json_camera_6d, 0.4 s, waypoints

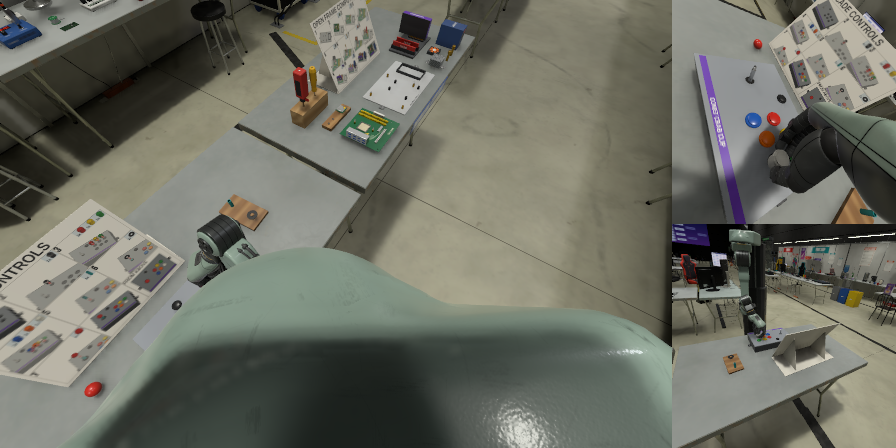R -327 161 738, 16 44 88, -98 16 10, 26, tips 20 32 149, 31 77 150, 8 77 150, -13 52 67. Base. Camera 1616, 0 -46 -89
{"arm": {"position": [-0.327, 0.161, 0.738], "rotation": [0.098, 0.884, -0.457, -0.983, 0.159, 0.096], "gripper": 0.026, "thumb": [0.020, 0.032, 0.149], "index": [0.031, 0.077, 0.150], "middle": [0.008, 0.077, 0.150], "ring": [-0.013, 0.052, 0.067]}, "base": [0.000, 0.000, 0.000]}

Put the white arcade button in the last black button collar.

{"arm": {"position": [-0.325, 0.163, 0.742], "rotation": [0.099, 0.884, -0.458, -0.993, 0.116, 0.009], "gripper": 0.011, "thumb": [0.021, 0.045, 0.145], "index": [0.030, 0.072, 0.148], "middle": [0.008, 0.070, 0.147], "ring": [-0.013, 0.052, 0.067]}, "base": [0.000, 0.000, 0.000]}
